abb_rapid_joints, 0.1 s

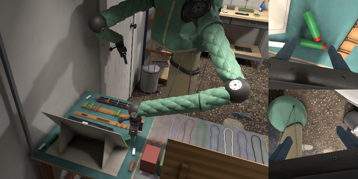R joints 83 -17 146 138 -50 -50 -121, 226 -394 86, -29 0 -96, -19 -98 6, 110. L joints 46 63 -82 106 61 -66 4, 614 399 26, 0 0 -100, -69 -73 0, 79. Torso joints 917. Base. Camera 1153 1152 1004, -47 -68 -57, -84 53 6
T_ROB_R: MoveAbsJ [83.1,-16.8,146.2,138.3,-50.2,-50.1,-120.7], vmax, fine, tool0;
T_ROB_R: g_MoveTo 110.0;
T_ROB_L: MoveAbsJ [46.4,62.7,-81.6,105.6,61.1,-66.4,4.2], vmax, fine, tool0;
T_ROB_L: g_MoveTo 78.8;
Set_torso [916.5];
Set_base [0.0,0.0,0.0];

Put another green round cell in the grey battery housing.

T_ROB_L: MoveAbsJ [46.4,62.8,-81.6,105.6,61.1,-66.4,4.1], vmax, fine, tool0;
T_ROB_L: g_MoveTo 38.8;
